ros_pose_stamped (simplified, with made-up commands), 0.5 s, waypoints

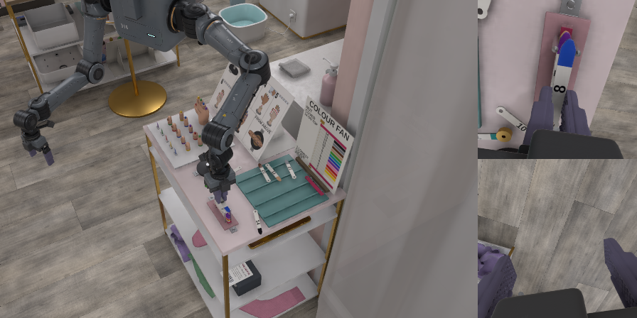R 526 -261 696, 0 0 -100, 0 -100 0, 94. L 444 588 862, 0 -1 -100, 86 -51 1, 13. Base. Camera 1297 1163 2097, -60 -36 -71, -51 86 0
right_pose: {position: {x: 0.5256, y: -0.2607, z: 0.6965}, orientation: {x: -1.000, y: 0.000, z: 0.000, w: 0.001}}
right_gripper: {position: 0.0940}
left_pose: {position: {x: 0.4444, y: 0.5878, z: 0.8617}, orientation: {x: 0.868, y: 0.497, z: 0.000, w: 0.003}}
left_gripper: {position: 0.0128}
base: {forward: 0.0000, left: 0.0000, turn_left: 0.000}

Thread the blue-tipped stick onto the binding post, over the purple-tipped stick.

right_pose: {position: {x: 0.5260, y: -0.2609, z: 0.6973}, orientation: {x: -1.000, y: 0.000, z: 0.000, w: 0.001}}
left_pose: {position: {x: 0.4444, y: 0.5878, z: 0.8377}, orientation: {x: 0.868, y: 0.496, z: 0.000, w: -0.001}}
left_gripper: {position: 0.0001}
